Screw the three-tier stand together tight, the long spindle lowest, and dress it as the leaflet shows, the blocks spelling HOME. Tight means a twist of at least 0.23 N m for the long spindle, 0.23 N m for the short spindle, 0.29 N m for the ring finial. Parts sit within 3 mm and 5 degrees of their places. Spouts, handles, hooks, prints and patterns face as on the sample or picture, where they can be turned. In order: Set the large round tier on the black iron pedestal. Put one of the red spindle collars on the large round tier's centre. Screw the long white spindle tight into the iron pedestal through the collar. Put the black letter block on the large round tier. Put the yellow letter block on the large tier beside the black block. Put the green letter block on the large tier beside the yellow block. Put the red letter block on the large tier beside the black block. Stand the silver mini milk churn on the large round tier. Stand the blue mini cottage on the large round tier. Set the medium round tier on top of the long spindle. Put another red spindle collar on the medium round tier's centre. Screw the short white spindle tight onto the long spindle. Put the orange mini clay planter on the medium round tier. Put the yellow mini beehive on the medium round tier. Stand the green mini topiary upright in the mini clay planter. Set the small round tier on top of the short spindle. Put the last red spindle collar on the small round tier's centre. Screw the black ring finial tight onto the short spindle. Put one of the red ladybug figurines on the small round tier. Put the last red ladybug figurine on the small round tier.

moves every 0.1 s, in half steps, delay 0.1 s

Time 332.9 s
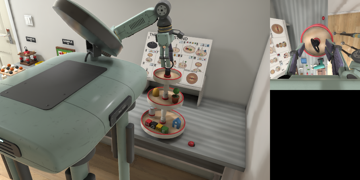C530 R542601500519598500463507408064e458592514

R500500500478388500500e500500500
R500502500477384499500e500500500
R500500500478384500500e500500500
R500500500478386500500e500500500
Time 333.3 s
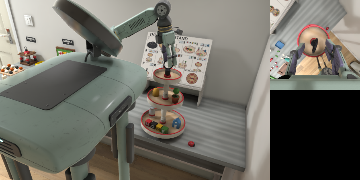C530 R542601500519598499541491409064e457592514

R500500500478386500500e500500500
R500500500477386499500e500500500
R500500500477386499500e499502502
R500500500477386499500e500500500
